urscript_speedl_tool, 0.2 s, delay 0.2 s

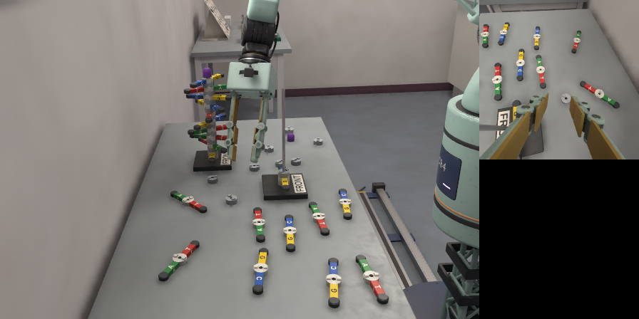R -11 516 1183, -15 84 -52, -95 1 30, 50. Camera 645, -2 41 91, 100 4 0

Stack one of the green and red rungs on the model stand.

speedl(in_tool([0.184, 0.042, 0.132, -0.05, 0.02, 0.05]), a=5)
rq_move(183)
